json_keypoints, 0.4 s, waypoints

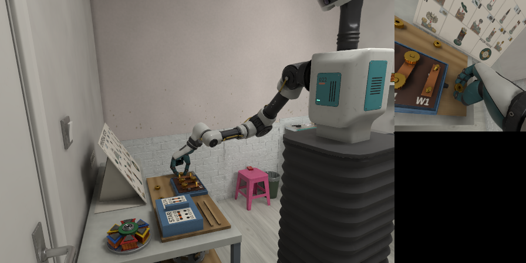R 418 -482 33, 1 0 -100, 91 -42 1, 18, tips 15 30 124, 24 62 124, 6 63 125, -10 40 61, -21 40 55. Base. Camera 832 555 493, -43 -88 -23, -90 44 -3
{"arm": {"points": [417.3, -482.5, 152.8, 401.1, -474.5, 32.6, 435.2, -490.2, 32.9], "thumb": [14.9, 29.9, 124.0], "index": [24.1, 61.8, 124.3], "middle": [6.3, 62.9, 125.1], "ring": [-9.5, 39.9, 60.9], "little": [-20.7, 40.1, 54.9]}, "base": [0.0, 0.0, 0.000]}

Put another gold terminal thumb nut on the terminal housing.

{"arm": {"points": [423.1, -471.8, 202.4, 412.7, -469.5, 82.3, 435.3, -473.0, 82.4], "thumb": [15.3, 39.6, 121.4], "index": [23.3, 57.7, 123.0], "middle": [6.1, 58.0, 123.0], "ring": [-9.5, 40.9, 57.1], "little": [-20.7, 40.1, 52.3]}}
